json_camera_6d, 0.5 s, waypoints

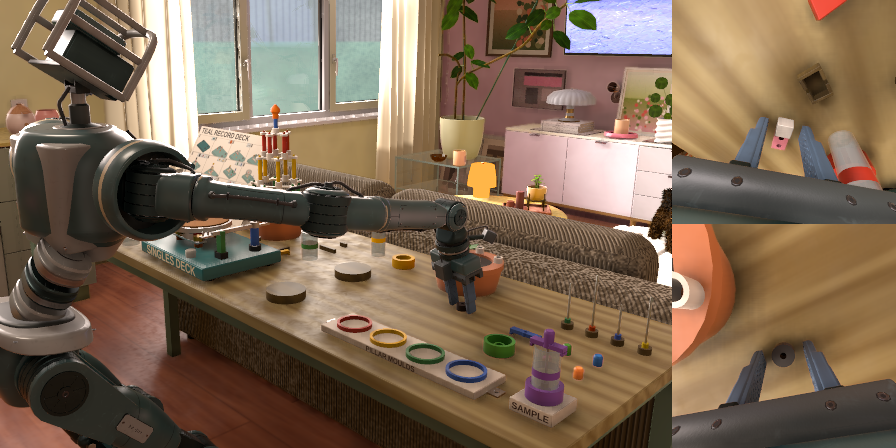R 270 169 1464, 21 90 38, 51 23 -83, 46. L -560 5 2055, -1 100 1, 100 1 -4, 38. Base. Camera 562, 0 -96 -26
{"right": {"position": [0.270, 0.169, 1.464], "rotation": [0.837, -0.363, 0.409, 0.507, 0.232, -0.830], "gripper": 0.046}, "left": {"position": [-0.560, 0.005, 2.055], "rotation": [0.042, -0.013, 0.999, 0.999, 0.014, -0.042], "gripper": 0.038}, "base": [0.000, 0.000, 0.000]}

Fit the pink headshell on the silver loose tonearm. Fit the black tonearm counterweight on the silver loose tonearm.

{"right": {"position": [0.270, 0.170, 1.464], "rotation": [0.835, -0.365, 0.412, 0.511, 0.233, -0.828], "gripper": 0.018}, "left": {"position": [-0.560, 0.006, 2.054], "rotation": [0.036, -0.015, 0.999, 0.999, 0.010, -0.035], "gripper": 0.009}, "base": [-0.001, 0.000, 0.000]}
